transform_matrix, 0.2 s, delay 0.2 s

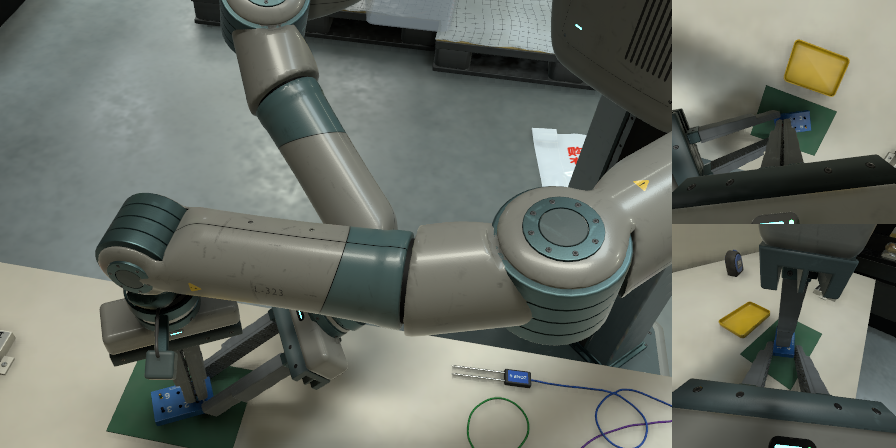R 733 4 23, 78 -24 -57, -30 -96 0, 39. L 753 1 38, 0 0 -100, 96 -28 0, 2. Camera 828 405 750, -37 -55 -75, -83 55 0
right matrix: 0.547 -0.296 0.783 0.733 -0.171 -0.955 -0.242 0.004 0.820 -0.002 -0.573 0.023; gripper: 0.039
left matrix: 0.281 0.960 0.000 0.753 0.960 -0.281 -0.001 0.001 -0.001 0.000 -1.000 0.038; gripper: 0.002

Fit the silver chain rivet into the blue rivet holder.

right matrix: 0.546 -0.296 0.784 0.733 -0.171 -0.955 -0.242 0.004 0.820 -0.001 -0.572 0.023; gripper: 0.000
left matrix: 0.282 0.959 0.000 0.754 0.959 -0.282 -0.001 0.001 -0.001 0.000 -1.000 0.033; gripper: 0.000
